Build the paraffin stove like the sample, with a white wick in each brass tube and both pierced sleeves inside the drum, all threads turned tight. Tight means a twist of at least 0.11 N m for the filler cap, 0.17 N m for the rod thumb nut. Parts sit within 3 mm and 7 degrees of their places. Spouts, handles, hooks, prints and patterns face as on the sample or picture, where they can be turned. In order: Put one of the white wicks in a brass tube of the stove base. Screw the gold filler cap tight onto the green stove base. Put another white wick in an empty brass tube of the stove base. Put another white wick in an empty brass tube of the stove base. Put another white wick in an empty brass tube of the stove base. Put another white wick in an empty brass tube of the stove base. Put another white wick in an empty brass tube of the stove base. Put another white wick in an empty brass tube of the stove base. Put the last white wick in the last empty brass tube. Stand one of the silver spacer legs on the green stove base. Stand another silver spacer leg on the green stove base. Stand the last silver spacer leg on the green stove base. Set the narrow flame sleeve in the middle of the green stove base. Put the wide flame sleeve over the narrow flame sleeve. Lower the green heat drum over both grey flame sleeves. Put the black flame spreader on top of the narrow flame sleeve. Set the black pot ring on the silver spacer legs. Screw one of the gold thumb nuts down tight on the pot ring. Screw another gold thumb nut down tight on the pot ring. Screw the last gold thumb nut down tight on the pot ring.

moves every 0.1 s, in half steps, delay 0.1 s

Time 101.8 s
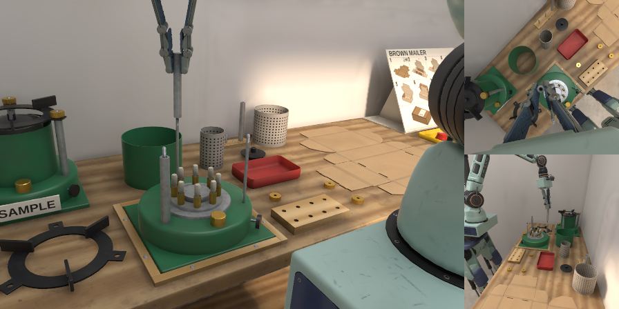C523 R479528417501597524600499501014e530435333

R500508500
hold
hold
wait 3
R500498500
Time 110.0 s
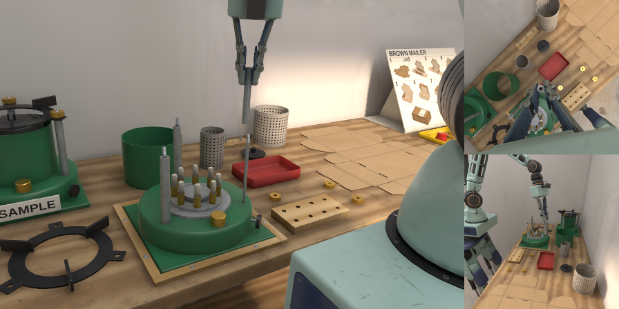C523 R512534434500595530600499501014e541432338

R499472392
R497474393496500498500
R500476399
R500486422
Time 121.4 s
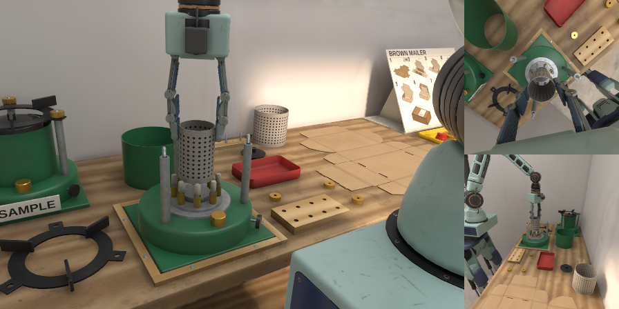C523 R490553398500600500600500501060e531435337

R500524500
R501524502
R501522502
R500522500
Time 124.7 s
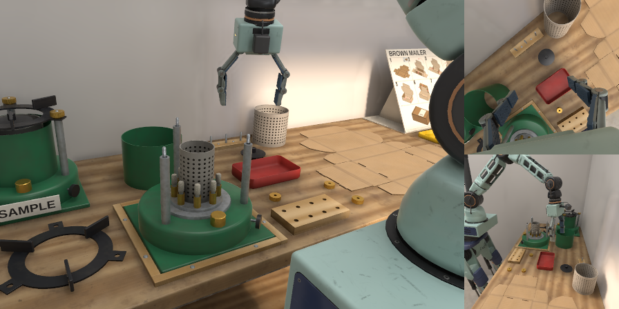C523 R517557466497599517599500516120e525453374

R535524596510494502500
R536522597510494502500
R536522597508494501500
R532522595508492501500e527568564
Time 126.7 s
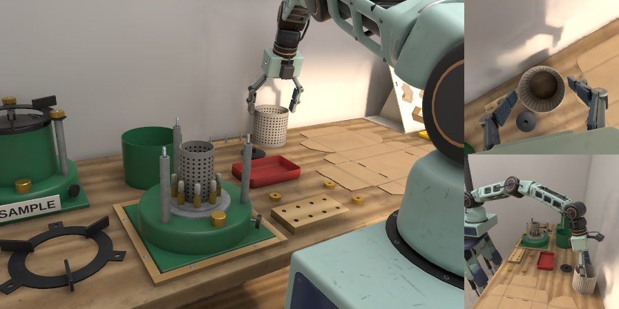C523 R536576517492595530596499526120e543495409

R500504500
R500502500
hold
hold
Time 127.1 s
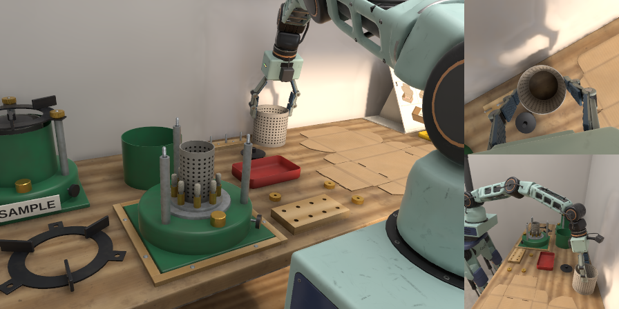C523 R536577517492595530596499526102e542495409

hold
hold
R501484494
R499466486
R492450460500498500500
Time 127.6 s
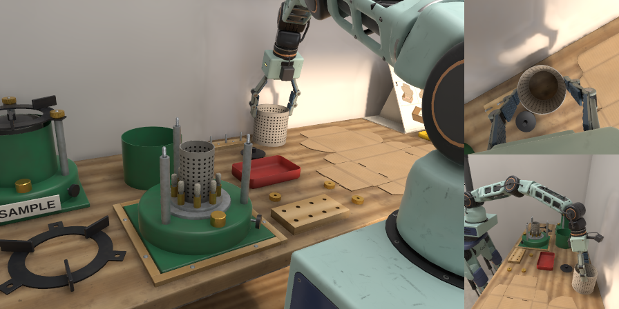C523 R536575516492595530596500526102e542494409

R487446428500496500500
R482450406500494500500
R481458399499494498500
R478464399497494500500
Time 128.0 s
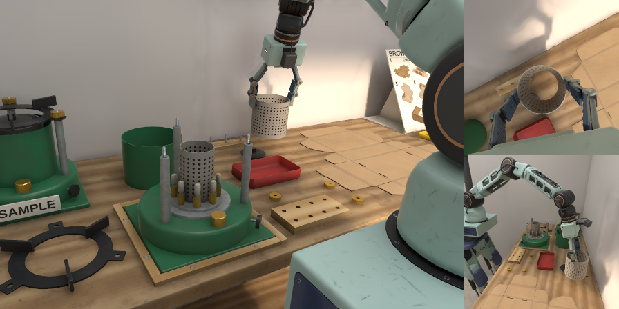C523 R532565500491595531595499530102e537472397

R477462400497496500500
R475462401497494500500e487430422
R472462401497494500500
R471464402497494500500
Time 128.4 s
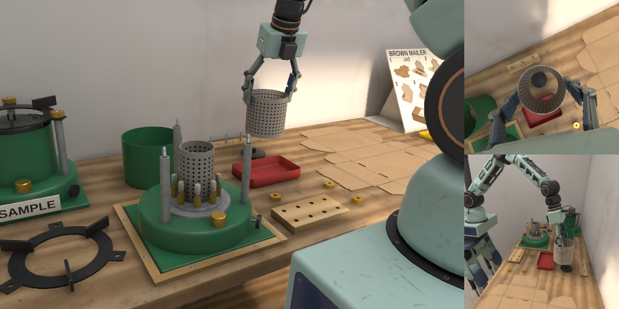C523 R527556478490595530594499535102e535453380

R469462403497494500500
R468462405497494500500
R465462404497494500500
R463464406497496500500
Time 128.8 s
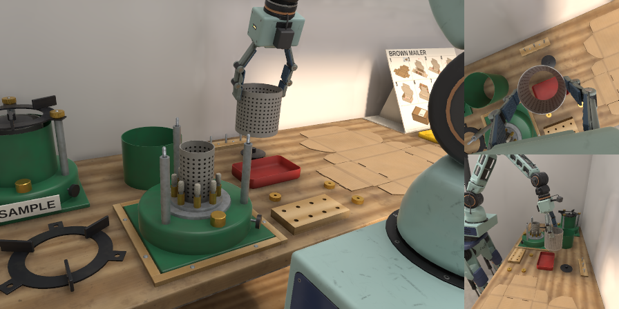C523 R519548457488595530592499539102e536441362

R462462407497496500500
R460462408497494500500
R457462408497494500500
R455462408499494498500
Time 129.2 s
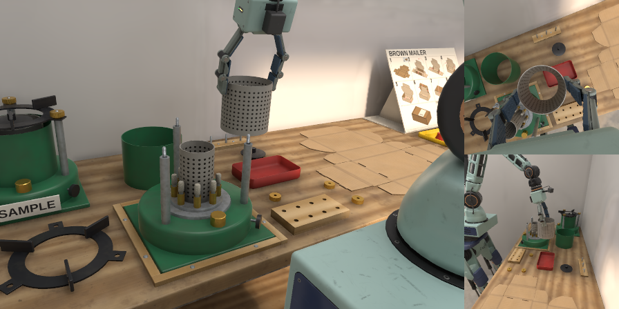C523 R511540436487595529590499543102e543433345

R454464411499494498500
R452474407497494500500
R451486406497494500500
R448498408498492501500
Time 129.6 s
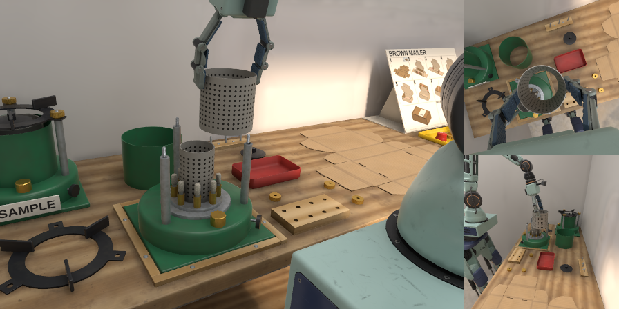C523 R501533416487595528588498547102e555429333

R449506413498492501500
R461510434
R473508458497498500500
R486504480
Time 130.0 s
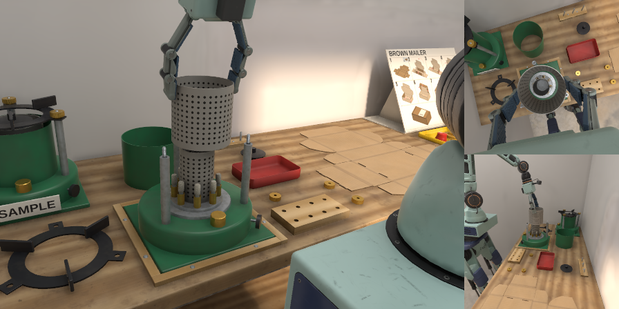C523 R491535400486595528587498550102e560428329

R495500494
hold
hold
R501504502502500499500
R503508503
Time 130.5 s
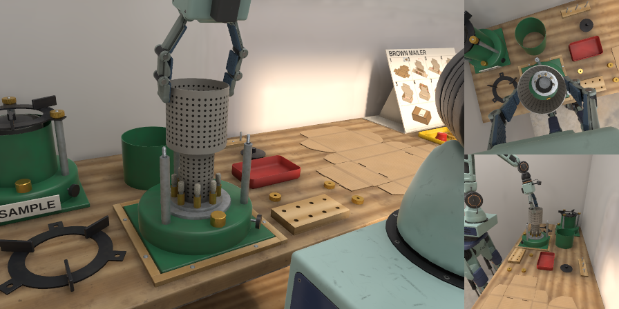C523 R490535398486595527586499550102e560428329

R501516502
R501524502
R500546500
R500566500
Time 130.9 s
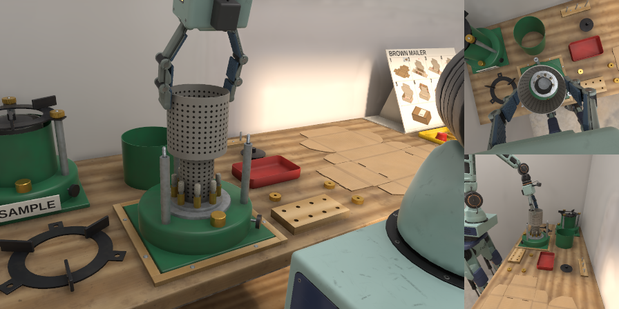C523 R490538399486595527586498550102e558429330

R500574500
R502574499
R502562499
R501544502503500500500
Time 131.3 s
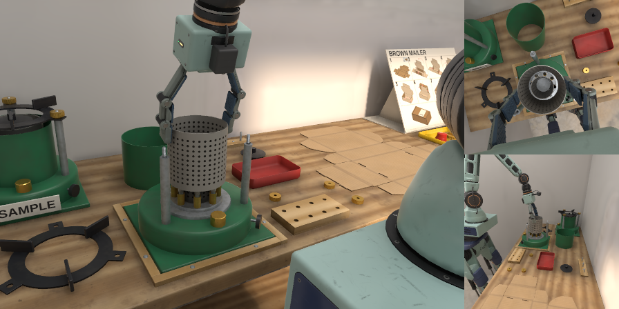C523 R490554398486595527586498551102e547430333

R503530500
R502518499500500500500
R502510499
hold
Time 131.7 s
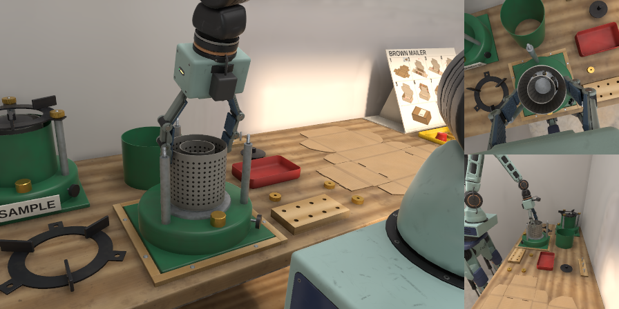C523 R490562398486595527586499550102e542431335

hold
hold
R501498502502500499513
hold
hold
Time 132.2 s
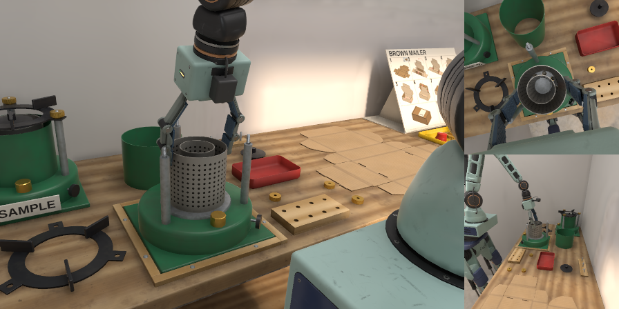C523 R490563398486595527586498550103e541432336

hold
R499492498
R499474498
R498452501
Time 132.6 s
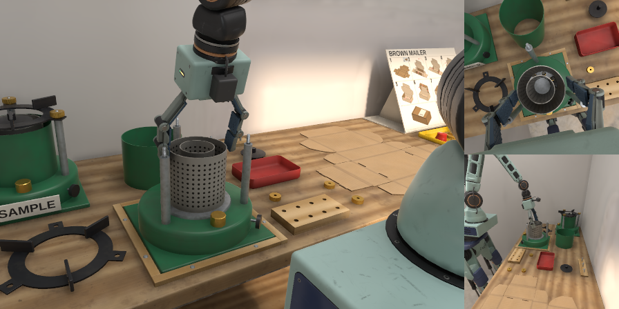C523 R490562399486595528586498551115e542431335

R497434505497500500500
R487446521496500498523
R473484543492500496500
R460518564489500493500
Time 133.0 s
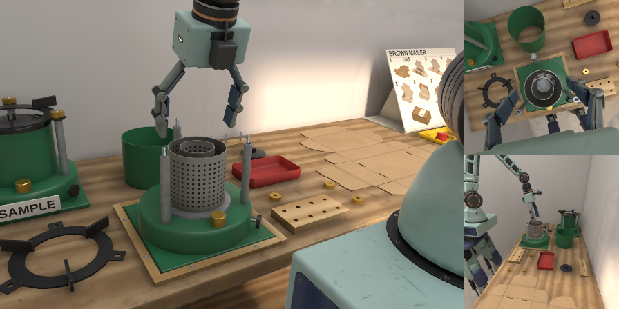C523 R489550400486595527586498550116e548430333

R451536579488500492500e395540558
R450542583486500493500
R448544585486500493500
R448544585488500495500
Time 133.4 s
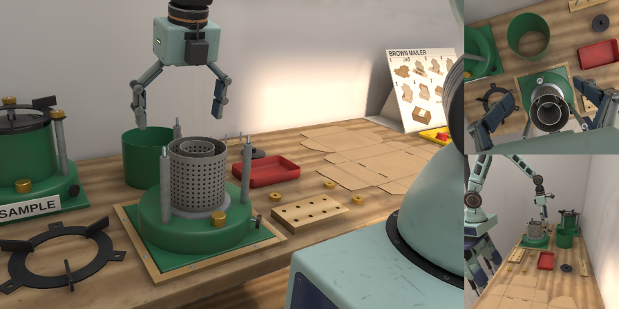C523 R479556416492598517586499551138e528438346

R447544583489500493500
R447544583489500493500
R447544583488500495500
R456538573489500496500
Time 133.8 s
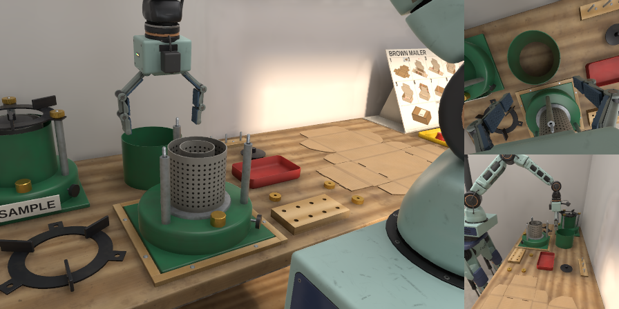C523 R468566434498600506586499551138e512455364

R468528552493500498500
R480514529
R490504510
hold
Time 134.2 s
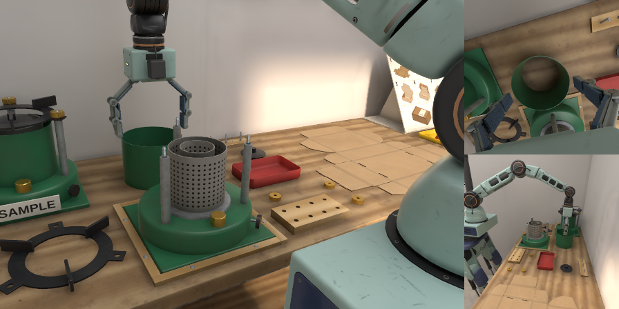C523 R461572446501600499586500551138e506472377

hold
R500500500500500500500
hold
hold
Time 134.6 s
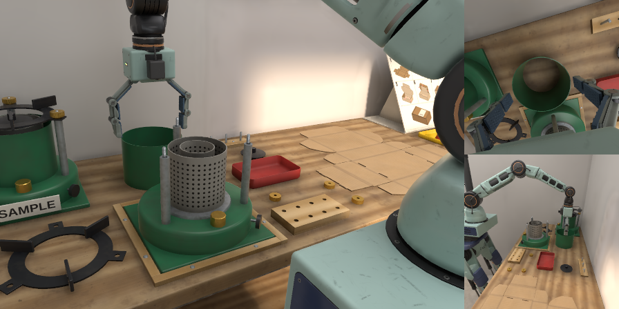C523 R460572446500600500586500551138e506472377

R500506503
R500514503
R500520500
R500520500
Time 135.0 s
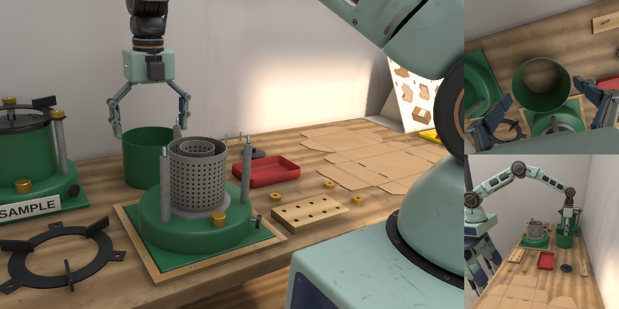C523 R460574447500600500586500551138e506473378

R500520500
R501520502
R500518500
R500514500500500500484
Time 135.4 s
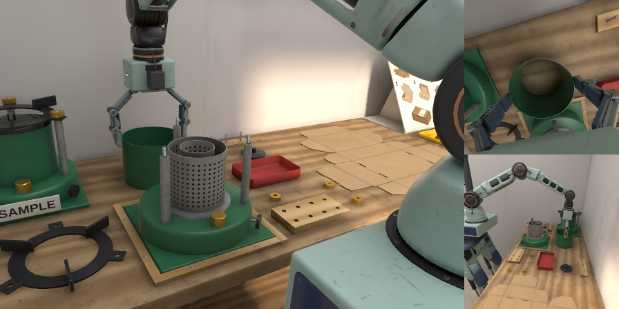C523 R460578446500600499586500551138e505475378

R500508500
R500504500
hold
hold
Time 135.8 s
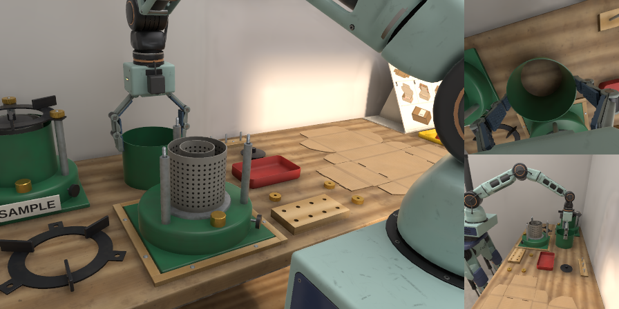C523 R460580446500600499586500551134e505476379

R503486497
R507464496
R514430491
R520406486
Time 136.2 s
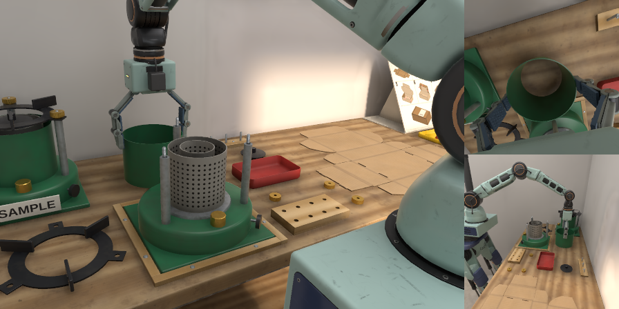C523 R461577446500600500586500551134e506473378

R520394483
R522394482
R522398482e523454468
R519398482
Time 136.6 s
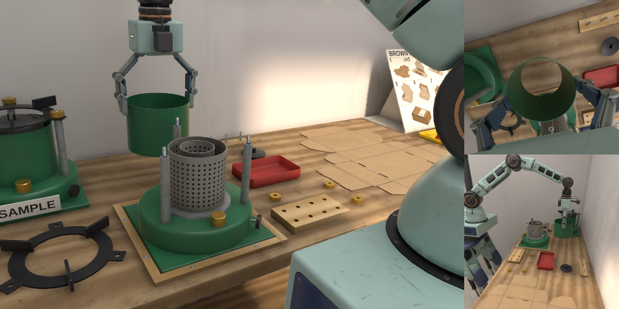C523 R465555443500600500586500551134e512461372

R519396482
R522398479
R528414471
R535434461
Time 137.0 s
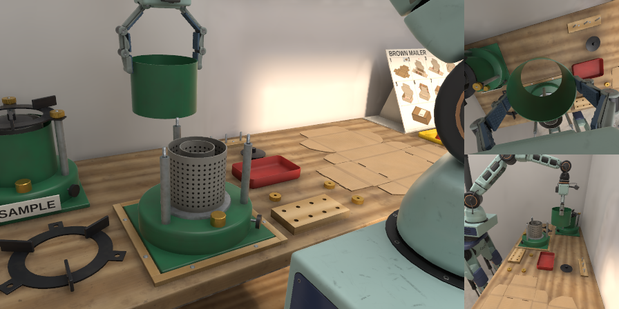C523 R470533438500600500586500551134e518452365

R548462442
R557486422
R557498409
R547500404497500500500
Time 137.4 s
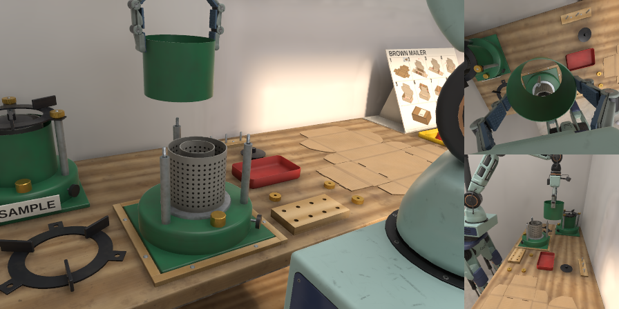C523 R480524426500600501586500551134e528440353

R536502403
R527508407
R518534428
R510558455
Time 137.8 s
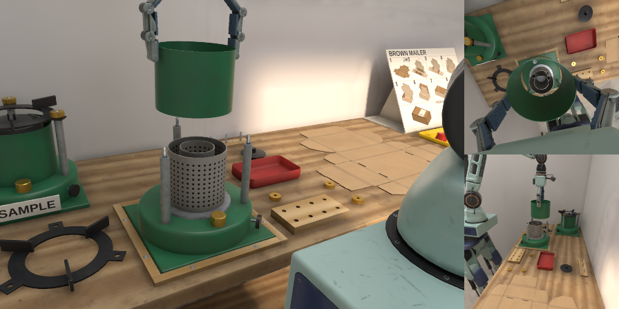C523 R488525405500600501586500551134e543432339

R503558479
R502544490
R502522496
hold
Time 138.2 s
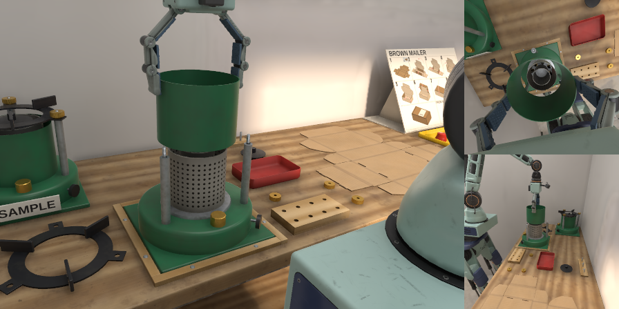C523 R490537399501600500586500551134e543432338

hold
R500508500
R500518500
R500528500
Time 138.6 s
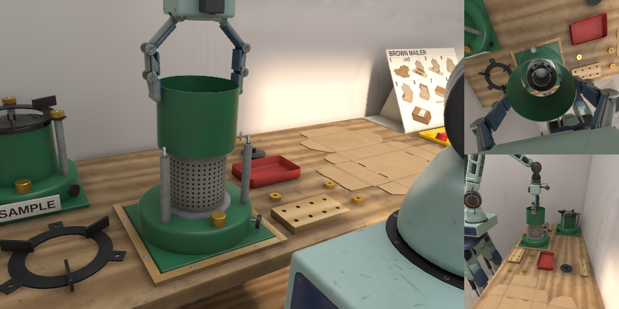C523 R490539399500600500586500551134e543432339

R500536500502500499500
R503556500
R502570499
R501574502
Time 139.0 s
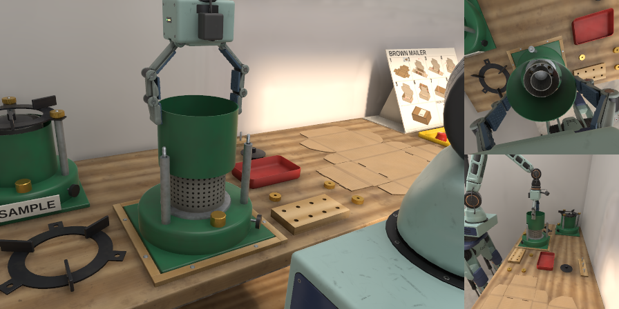C523 R490549399501600500586499551134e539433341

R500568500
R502554499e469514513
R500538500
R500526500
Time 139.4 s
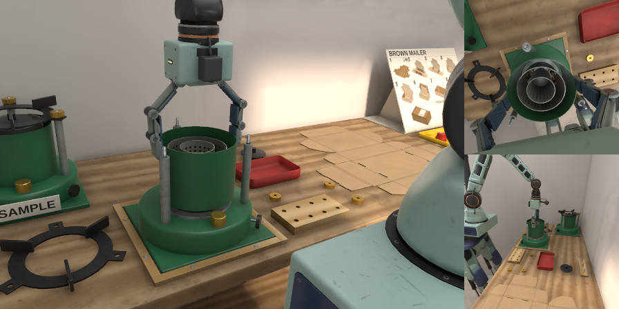C523 R490563399501600500586499551134e532437345

R500518500
hold
hold
hold
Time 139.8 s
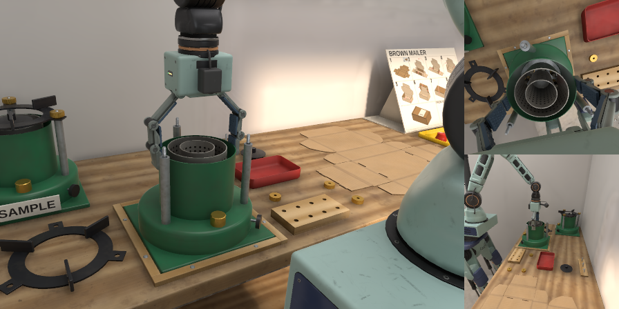C523 R490567399501600500586500551134e529438347

hold
R501500502500500500510
hold
hold
hold
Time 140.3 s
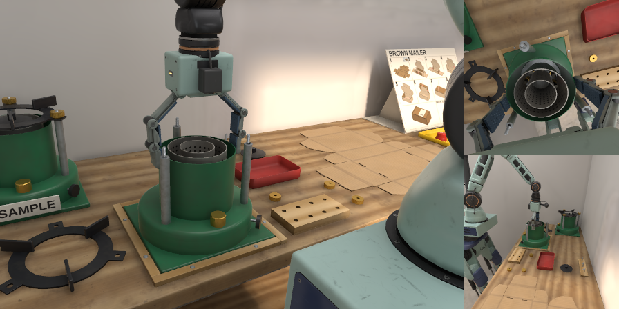C523 R490567399500600500586500551138e529438347

R499496498
R499484498
R500464500
R503438503
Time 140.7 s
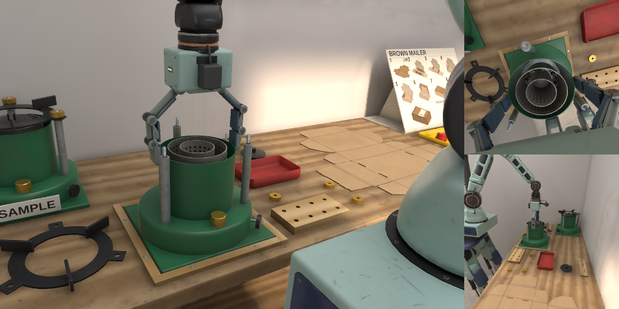C523 R490564399501600500586500551138e530437346

R505420509500500500460
R510430528500500500460
R518454553499500498460
R525480578499500498460
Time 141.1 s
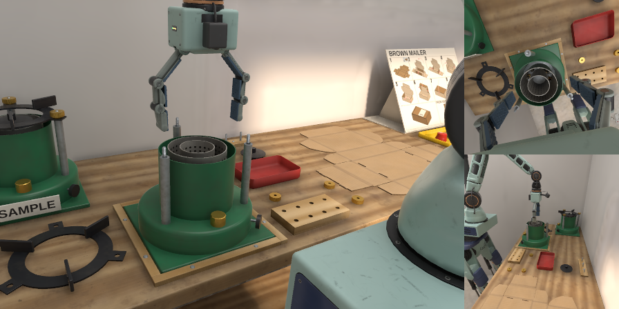C523 R492549403500600501586499551122e537434342

R533498593500500500460
R536506597500502500460
R535510596500500500460
R533522593500500500460
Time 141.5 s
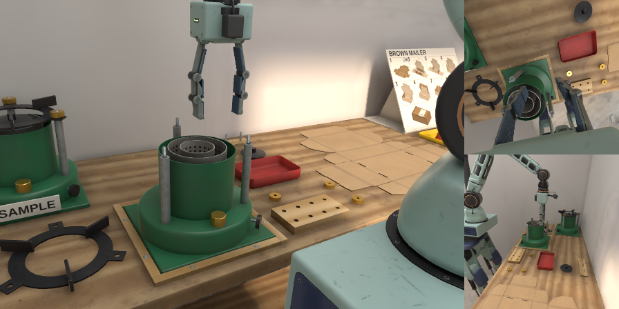C523 R499548423501600499586500551065e534437351

R532538588
R530550587503500500500
R529552585
R529552582
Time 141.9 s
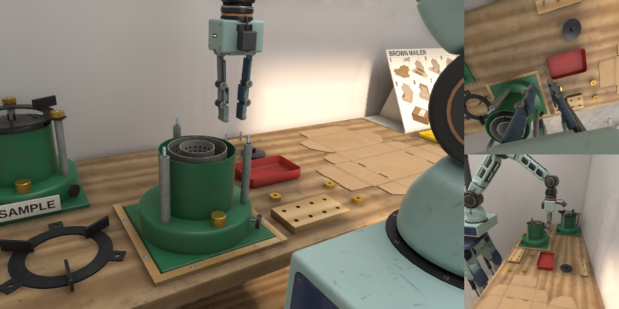C523 R506557442500600499586500551032e529446366

R529554582
R530554584
R529554582
R528554584
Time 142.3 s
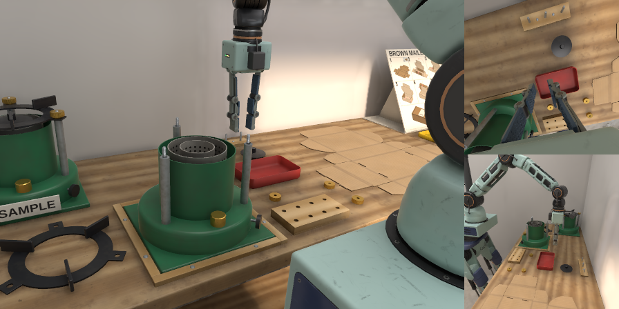C523 R512569460500600499586500550032e528458382

R528554584502500499500
R528552581
R527550576
R520538559
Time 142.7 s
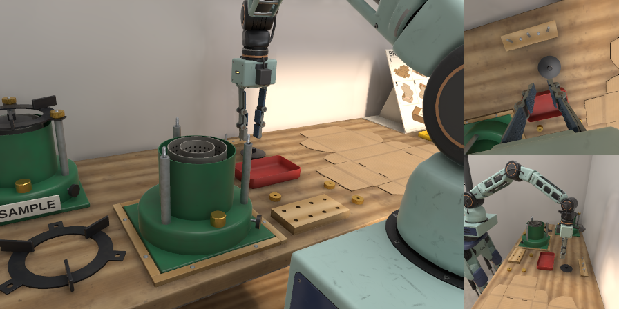C523 R519580478501600499586500550032e530475397

R512524539
R504510517503498500500
R499504506
hold
